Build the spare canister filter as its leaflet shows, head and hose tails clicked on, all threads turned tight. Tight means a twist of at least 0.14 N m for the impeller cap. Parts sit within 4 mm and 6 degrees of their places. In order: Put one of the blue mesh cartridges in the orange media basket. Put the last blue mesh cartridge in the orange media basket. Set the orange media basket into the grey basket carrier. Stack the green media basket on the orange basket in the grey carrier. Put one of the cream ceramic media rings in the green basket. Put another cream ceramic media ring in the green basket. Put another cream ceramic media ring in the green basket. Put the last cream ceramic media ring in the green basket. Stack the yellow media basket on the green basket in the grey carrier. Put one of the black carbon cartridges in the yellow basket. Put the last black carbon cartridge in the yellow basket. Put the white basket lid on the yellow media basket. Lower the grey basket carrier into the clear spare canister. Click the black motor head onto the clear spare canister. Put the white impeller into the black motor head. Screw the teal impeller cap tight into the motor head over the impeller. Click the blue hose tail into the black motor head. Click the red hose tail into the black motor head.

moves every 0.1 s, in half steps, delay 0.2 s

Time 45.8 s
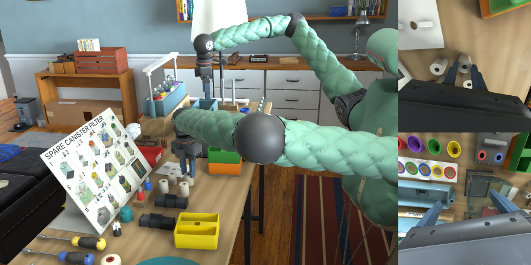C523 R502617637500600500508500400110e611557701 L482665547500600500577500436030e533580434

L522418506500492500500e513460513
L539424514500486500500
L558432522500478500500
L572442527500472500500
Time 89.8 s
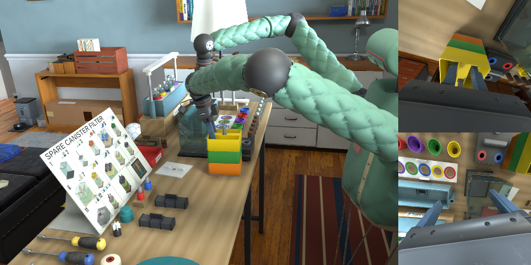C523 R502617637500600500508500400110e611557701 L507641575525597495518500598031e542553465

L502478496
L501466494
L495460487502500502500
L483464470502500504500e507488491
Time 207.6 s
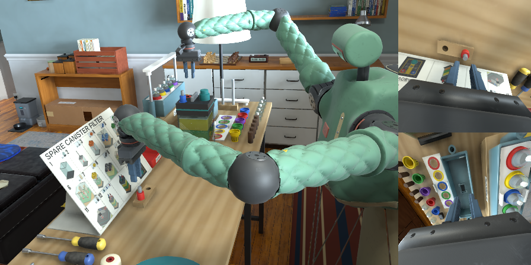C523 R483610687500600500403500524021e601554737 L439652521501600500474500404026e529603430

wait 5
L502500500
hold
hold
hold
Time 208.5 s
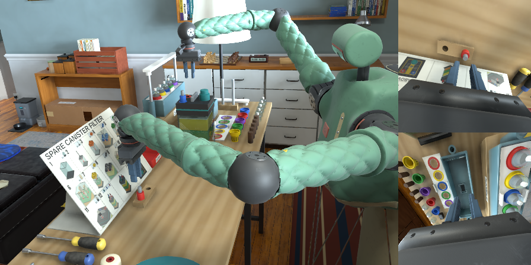C523 R483610687500600500403500524021e601554737 L439652521500600500474500404026e529603431

L506512497
L510526497
L508538497
L506540497e493514507
L504538496
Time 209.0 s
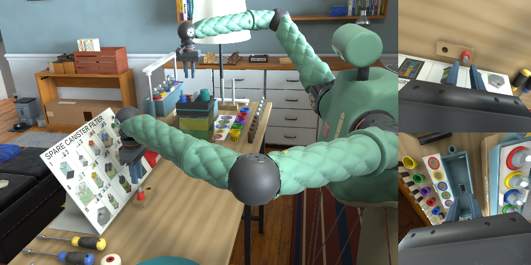C523 R483610687500600500403500524021e600554737 L440655521500600500474500404026e529604430

L502530498
L502520498
L502514498
L502506498500500502500
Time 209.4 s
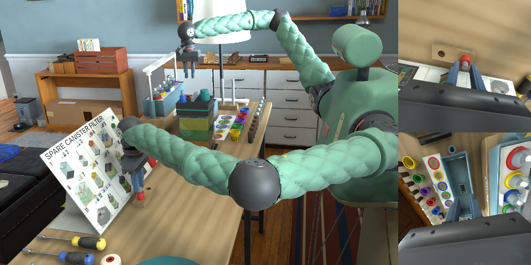C523 R483610687500600500403500524021e601555737 L441662521500600500474500404026e529607429

hold
hold
hold
hold
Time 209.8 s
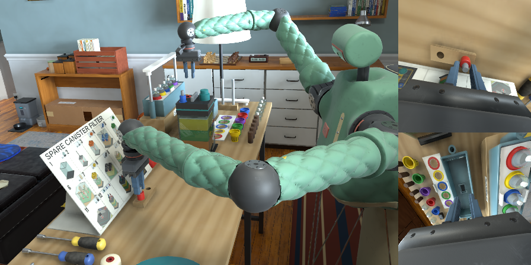C523 R483610687500600500403500524021e601554737 L441664521500600500474500404026e529608429

L502502498500500500474
hold
hold
hold
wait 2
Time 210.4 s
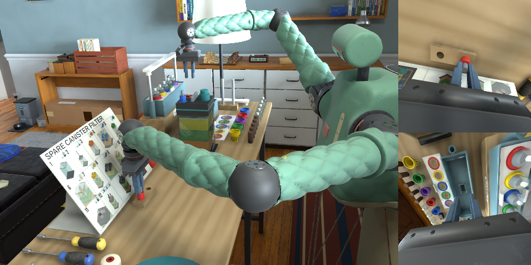C523 R483610687500600500403500524021e601554737 L441664521500600500474500404013e529608429

L504494498
L504484498
L502474498
L502472498
L502460498
L504444500
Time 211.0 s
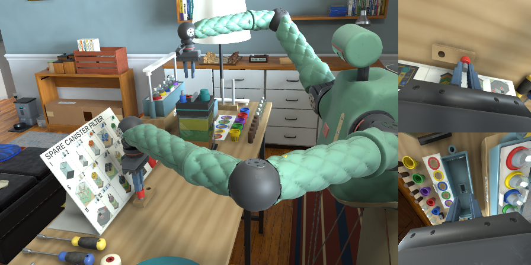C523 R483610687500600500403500524021e601554737 L441661521500600500474500404013e529606429

L507426511
L512414523e489456531
L517410536
L520410548
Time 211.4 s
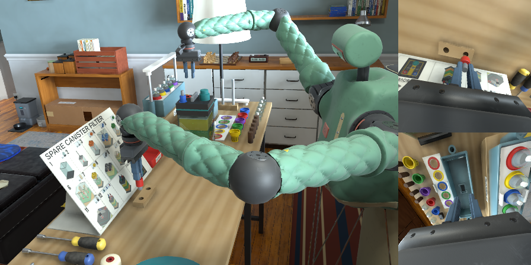C523 R483610687500600500403500524021e601555737 L441649522500600500474500404013e529601430

L523416556
L526424563
L528430567
L531432573e480460562
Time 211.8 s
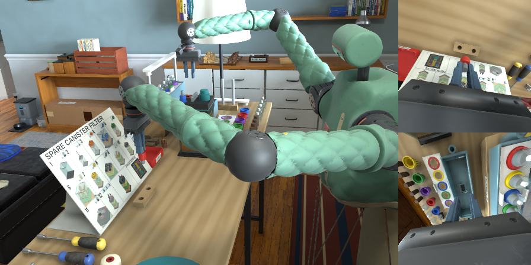C523 R483610688500600500403500524021e601554737 L445629533500600500474500404013e528591437

L533436577e480460566
L533440579e479464568
L534444584e479468572
L532450581e481470575
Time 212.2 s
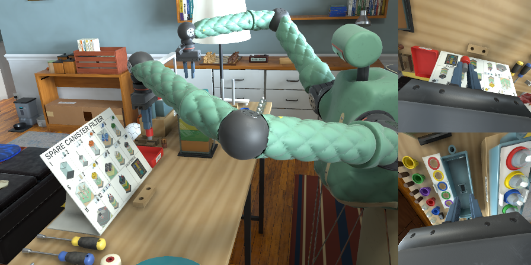C523 R483610687500600500403500524021e600554737 L451614548500600500474500404013e525582447

L534456584e483474577
L536454588e484472581
L536458588e484474583
L538460590e486476585
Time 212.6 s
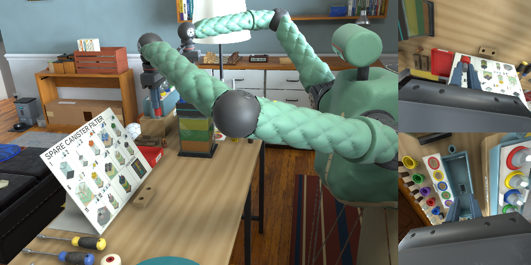C523 R483610687500600500403500524021e600554737 L457603568500600500474500404013e522574461

L538466590e490478587
L536470590e492480590
L538474592e493480592
L538478592
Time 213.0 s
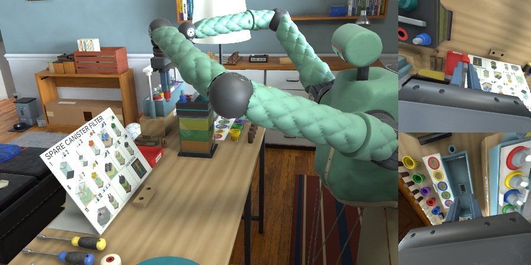C523 R483610687500600500403500524021e600554737 L465594588500600500474500404013e521568477

L539484596
L539490596
L538502590
L536514584
